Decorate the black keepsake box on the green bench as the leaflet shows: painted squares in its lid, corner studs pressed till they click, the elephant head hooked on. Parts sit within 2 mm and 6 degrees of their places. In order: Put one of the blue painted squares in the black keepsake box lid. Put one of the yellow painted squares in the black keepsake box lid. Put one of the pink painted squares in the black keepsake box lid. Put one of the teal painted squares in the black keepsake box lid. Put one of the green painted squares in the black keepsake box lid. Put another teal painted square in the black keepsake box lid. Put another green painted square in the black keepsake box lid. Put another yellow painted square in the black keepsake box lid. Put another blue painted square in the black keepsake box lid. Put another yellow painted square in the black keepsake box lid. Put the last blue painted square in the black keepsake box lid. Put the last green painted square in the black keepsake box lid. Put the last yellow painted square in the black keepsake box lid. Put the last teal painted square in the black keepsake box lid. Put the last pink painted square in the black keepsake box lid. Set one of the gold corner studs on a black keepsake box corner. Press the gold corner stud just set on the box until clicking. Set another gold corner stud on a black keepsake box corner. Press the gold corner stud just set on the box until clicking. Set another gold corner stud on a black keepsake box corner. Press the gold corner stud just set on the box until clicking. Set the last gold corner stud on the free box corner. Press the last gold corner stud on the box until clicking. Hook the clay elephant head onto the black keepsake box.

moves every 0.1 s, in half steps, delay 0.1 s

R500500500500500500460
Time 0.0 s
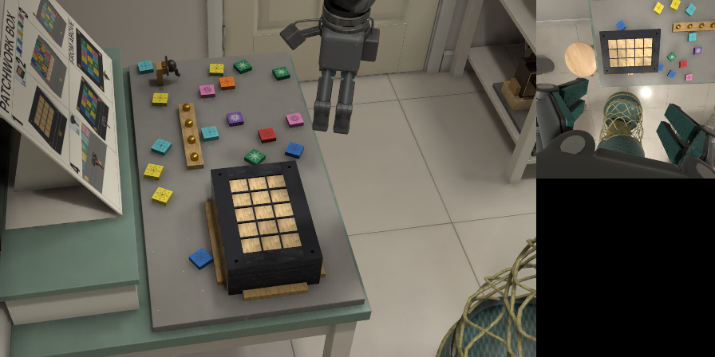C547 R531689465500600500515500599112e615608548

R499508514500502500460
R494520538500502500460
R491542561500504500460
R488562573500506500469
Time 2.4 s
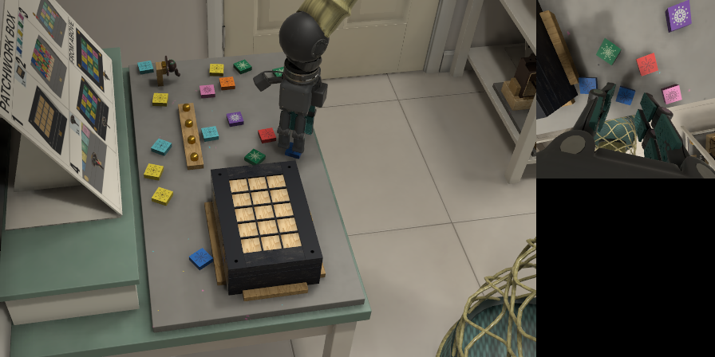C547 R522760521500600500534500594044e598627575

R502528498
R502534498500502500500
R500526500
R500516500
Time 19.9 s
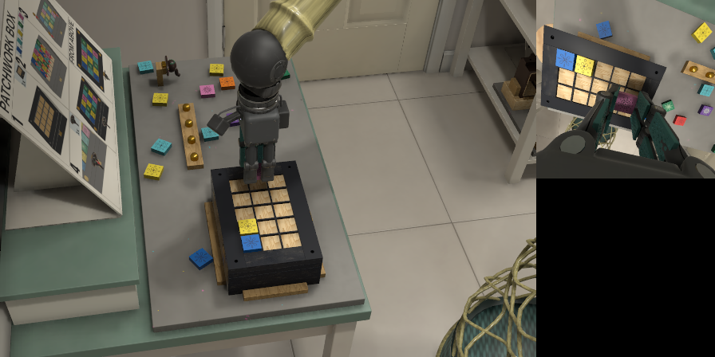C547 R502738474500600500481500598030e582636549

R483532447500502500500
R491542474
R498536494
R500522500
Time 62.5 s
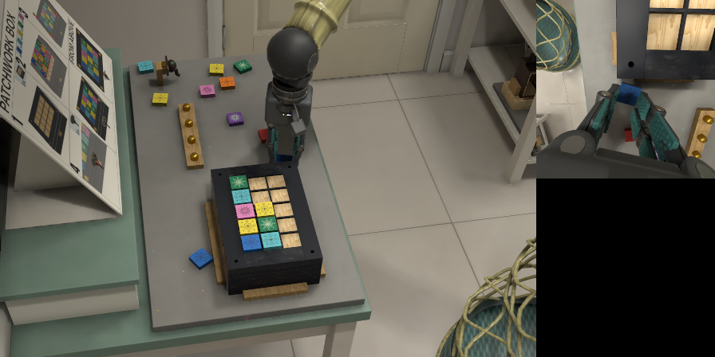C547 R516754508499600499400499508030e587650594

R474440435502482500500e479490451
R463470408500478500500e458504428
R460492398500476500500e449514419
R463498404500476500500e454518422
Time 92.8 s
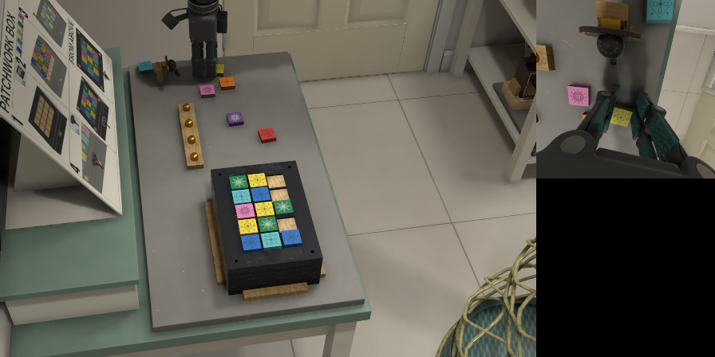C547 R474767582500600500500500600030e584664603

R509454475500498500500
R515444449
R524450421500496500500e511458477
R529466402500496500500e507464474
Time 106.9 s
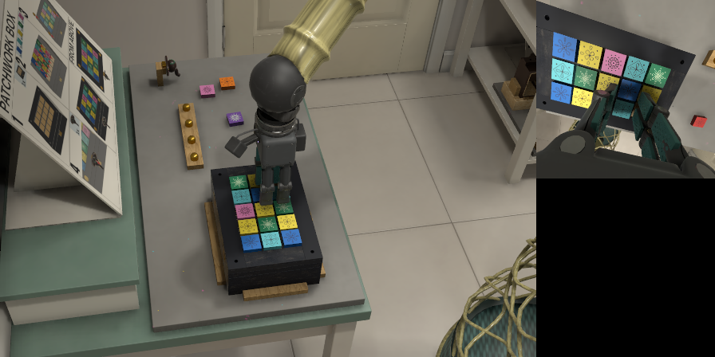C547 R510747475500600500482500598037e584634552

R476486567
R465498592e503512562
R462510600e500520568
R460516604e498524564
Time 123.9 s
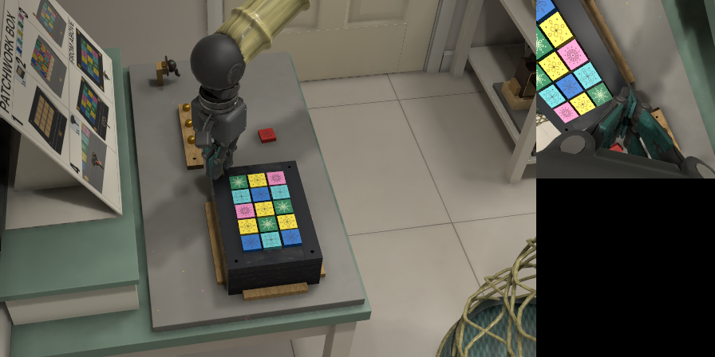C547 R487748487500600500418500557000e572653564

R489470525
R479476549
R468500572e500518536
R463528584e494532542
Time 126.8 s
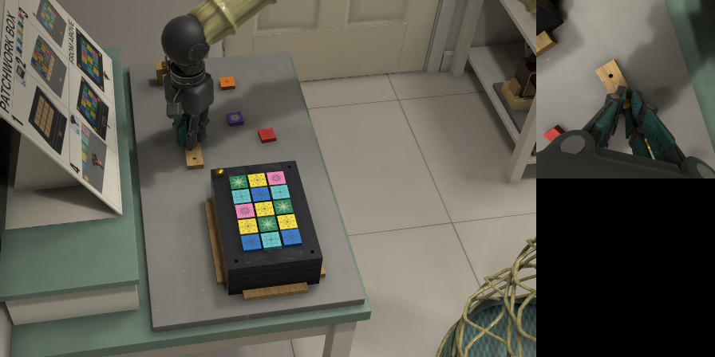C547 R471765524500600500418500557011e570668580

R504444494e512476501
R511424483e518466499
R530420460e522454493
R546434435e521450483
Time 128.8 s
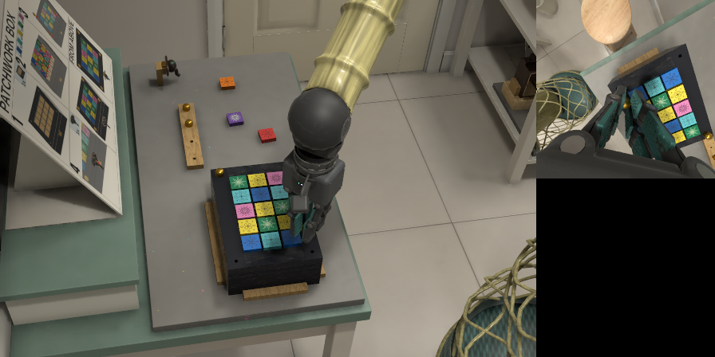C547 R526741447500600501418500557011e581637544

R507526490e491508490
R504510498e498504498
Re500500502
hold
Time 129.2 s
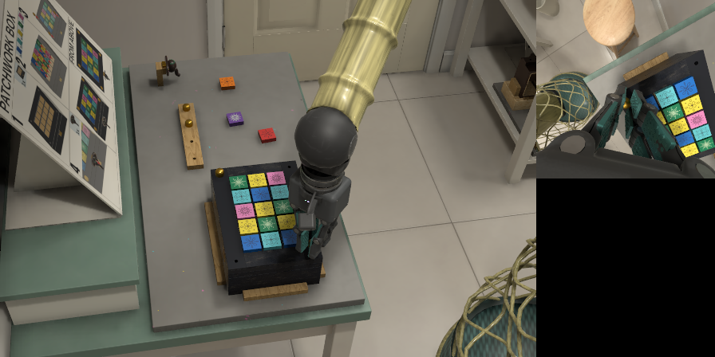C547 R527746445500600500418500557011e579638541

hold
hold
R498500502
hold
R500500500500502500500
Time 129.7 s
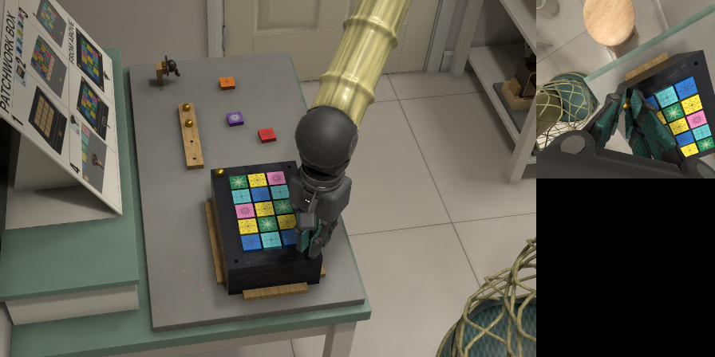C547 R527746445500600500418500557011e579638541

R500500500
hold
hold
R500506500
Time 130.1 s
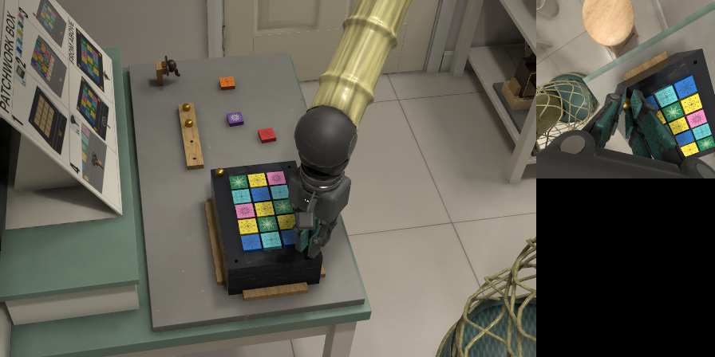C547 R527746445500600500418500557011e579638541

R502510500500498500500
R502512500
R500510500
R500510498
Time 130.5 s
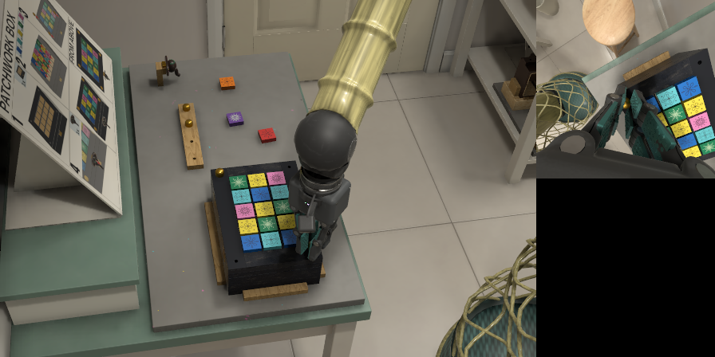C547 R527748445500600500418500557011e579638541

R500512498
hold
hold
hold
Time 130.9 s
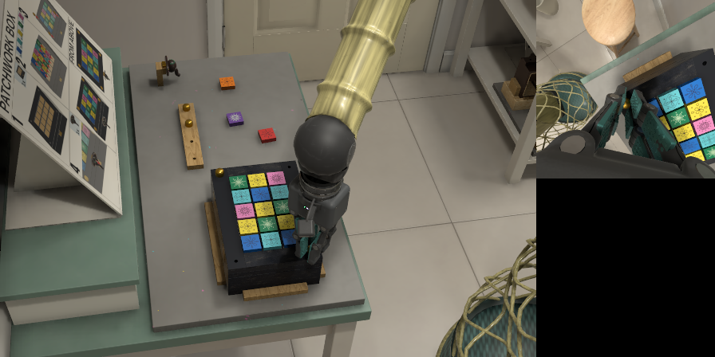C547 R527750445500600500418500557011e578639540

R500500500500500500510
R500500500500500500507
hold
hold
R500498500
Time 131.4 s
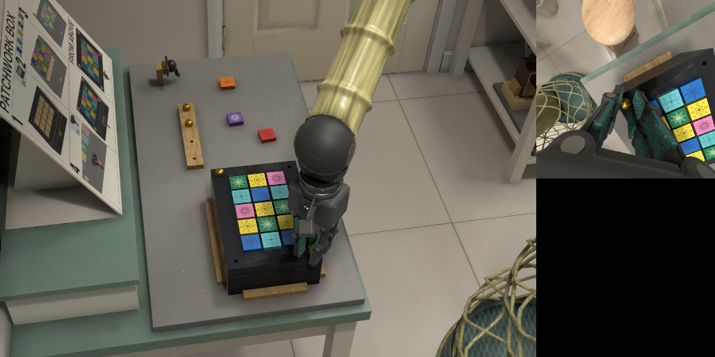C547 R527750445500600500418500557018e578639540

R500488500
R500480500
R500484500
hold
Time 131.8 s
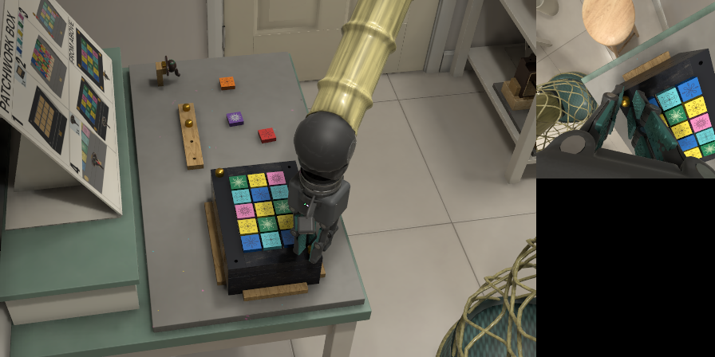C547 R527748445500600500418500557018e579638540

hold
R502500500500500500482
R502500500
hold
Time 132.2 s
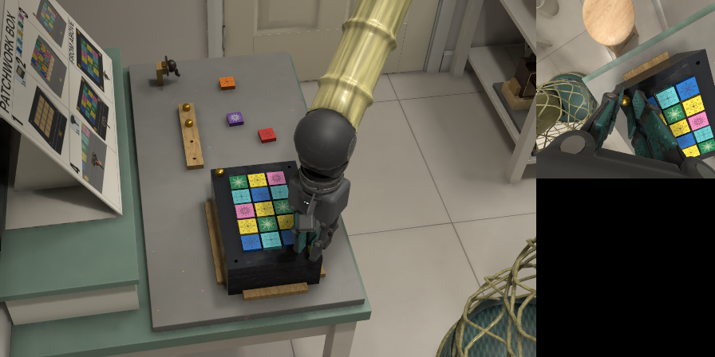C547 R527747445500600500418500557004e579638540

hold
hold
R500504500e496506502
R500508500e494508500
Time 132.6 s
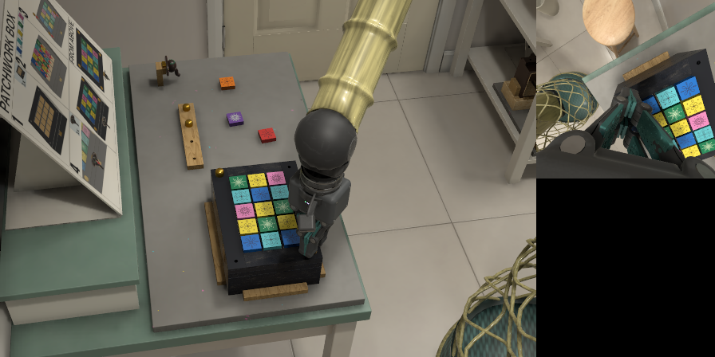C547 R527747445500600500418500557000e579638541

R500512500e496506498
R500516500e496506496
R500522500e494508494
R500528500e492510494
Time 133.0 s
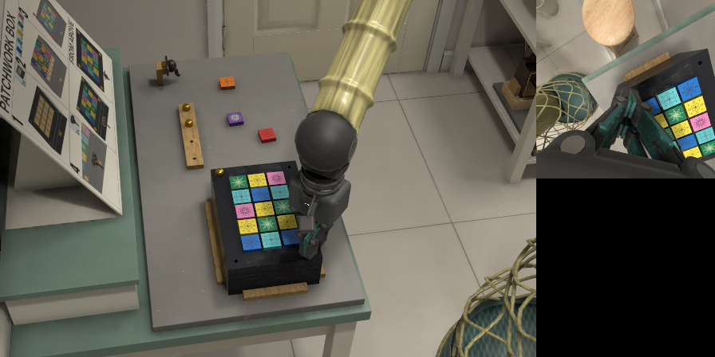C547 R527748445500600500418500557000e579639541

Re492510494
hold
R500516500
R500506500
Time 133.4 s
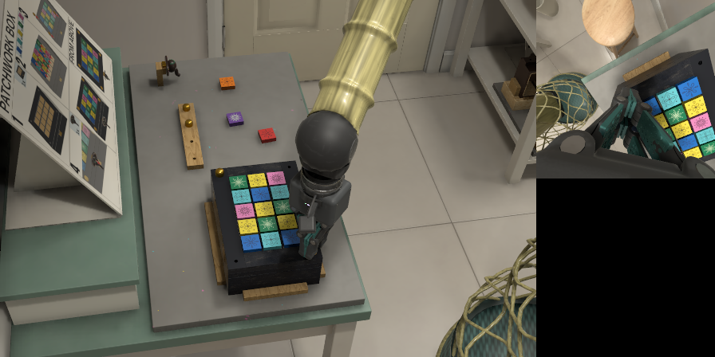C547 R527748445500600500418500557000e579639541

R500504500
hold
R500504500
hold
R500502500
R500492500
R498480504500502500517
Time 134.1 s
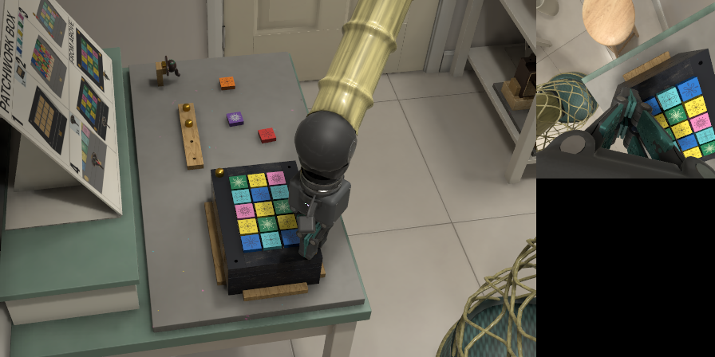C547 R527748445500600500418500557000e579638541

R485462521500516500500e513486517
R472456544500530500500e518482527
R460472564500536500500e516486535
R452494575500538500500e510492535
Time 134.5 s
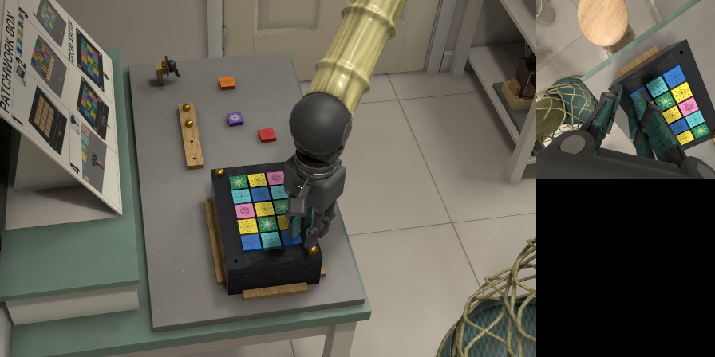C547 R523740451500600500427500568023e582635546

R448506579500538500500e504498534
R448508579502538500500e502502532
R448510581502538500500
R448510581500538500500
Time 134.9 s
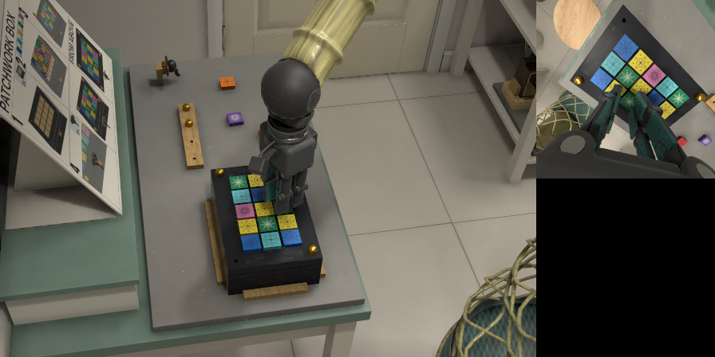C547 R512741468500600500449500586023e583635553

R448510579500538502500
R450508579502540502500
R450508579502538500500e497510524
R448508579500538500500e496514528
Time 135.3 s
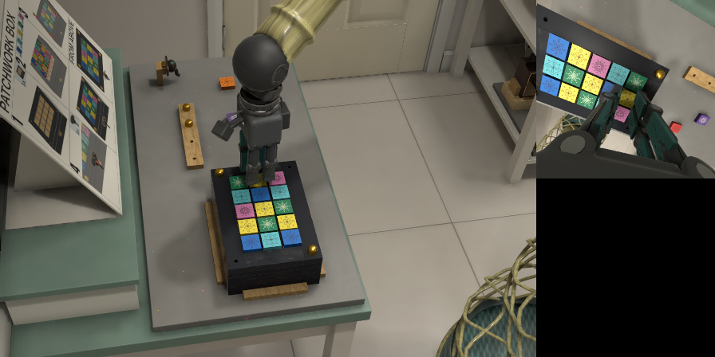C547 R502743484500600500472500596023e583636557

R448512581500538500500e495512524
R448508579500538502500e495512518
R450508577502538502500e493514516
R450510581502538500500
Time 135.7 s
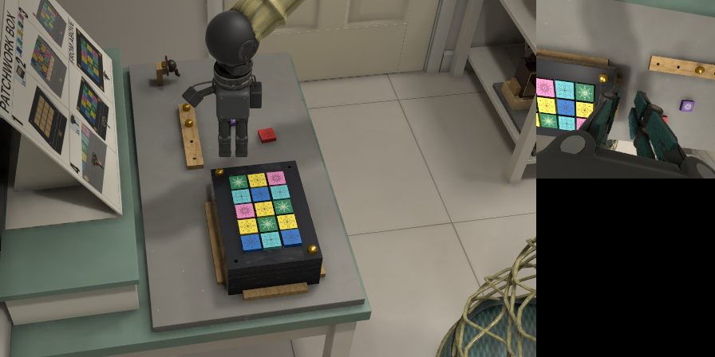C547 R491745501500600499500501600023e582639563

R448510581500538500500
R448510579500538502500
R448510577502540502500
R450516575502538500500e483528511
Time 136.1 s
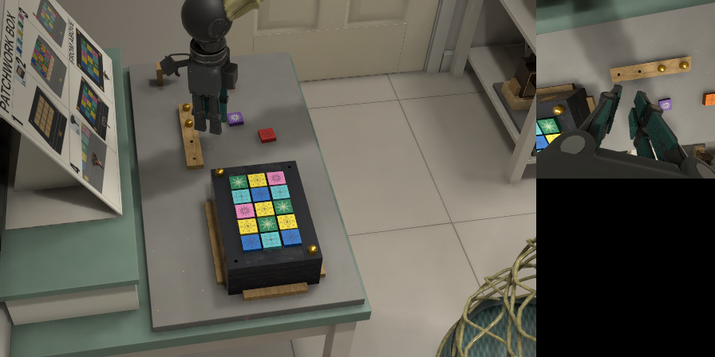C547 R479748521500600500533500595023e579644566

R456532569502536500500e479534513
R461548560500534502500
R476554539500522502500
R489548517
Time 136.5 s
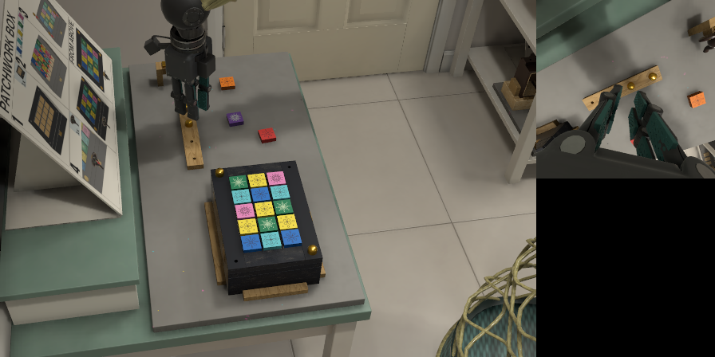C547 R470755535500600500556500583023e574652569

R496530504
hold
hold
hold
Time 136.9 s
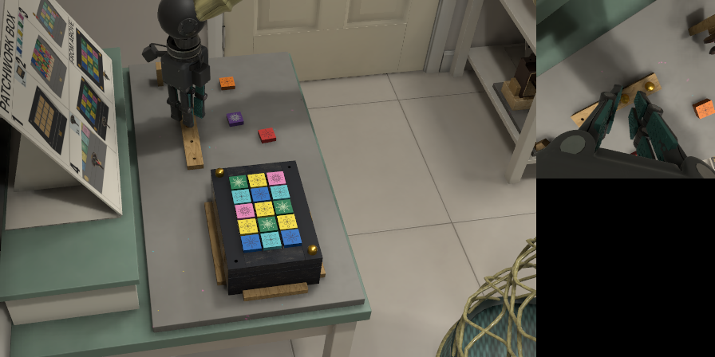C547 R469761536500600500557500582023e573653569

hold
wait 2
R502498498
hold
hold
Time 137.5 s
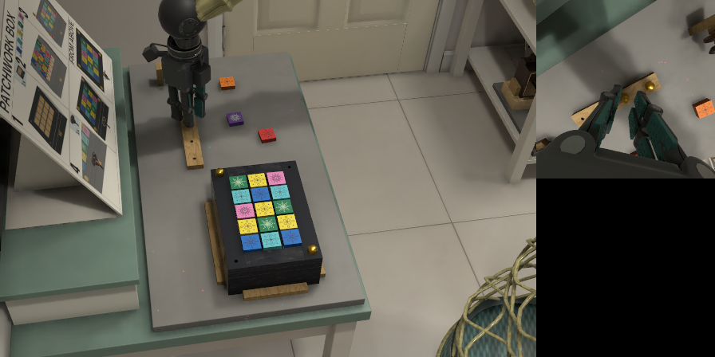C547 R469761536500600500557500582023e573653569

hold
R500512500
R500522500
R500524498
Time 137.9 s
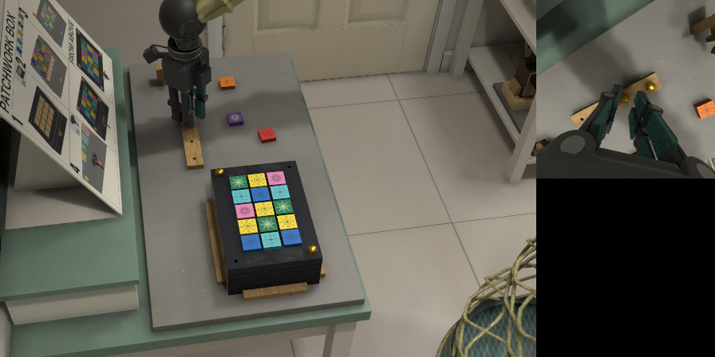C547 R469763536500600500557500582023e573654568

R500516498
R500508500
R500504500
hold
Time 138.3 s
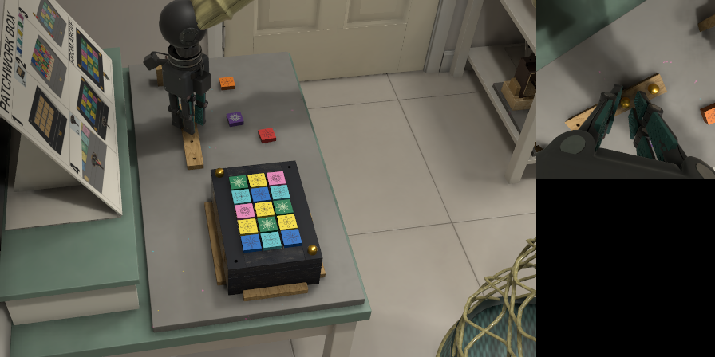C547 R469765536500600500557500582023e572655568

R500500500500502500477
R500498500
hold
hold
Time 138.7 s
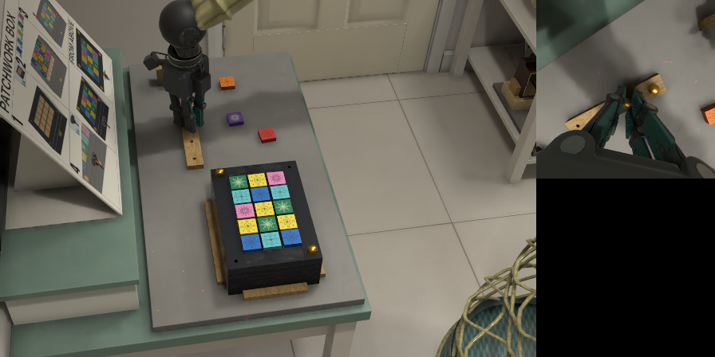C547 R469766536500600500557500582012e572655568

hold
hold
R500488498
R502472498
R504446494e514478501
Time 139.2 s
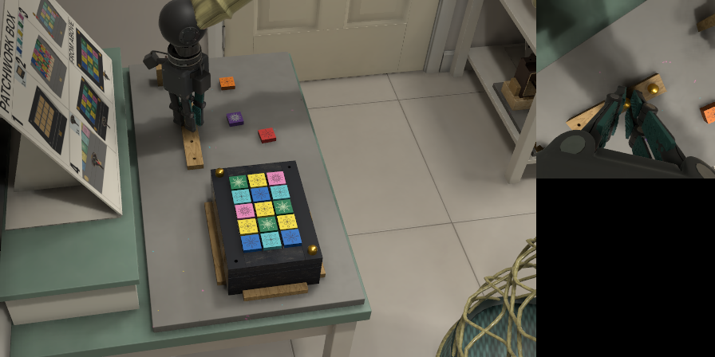C547 R469764536500600500557500582011e572655568

R505426484e520470497
R512422457e521462481
R518430433e518460465
R525452410e512466455
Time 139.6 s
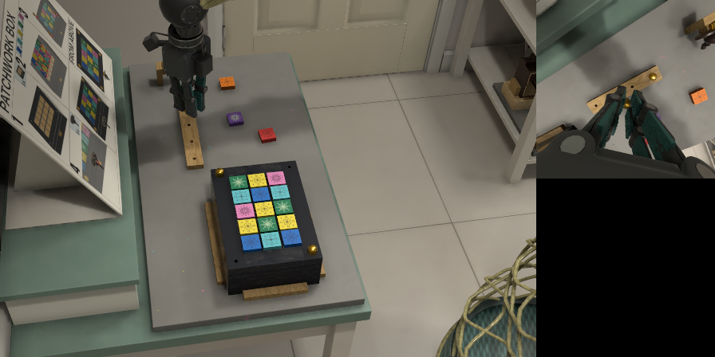C547 R471749529499600500558501582011e576648567

R528472400e505474450
R528486398e505478446
R528486398e503482446
R528486398e503484446
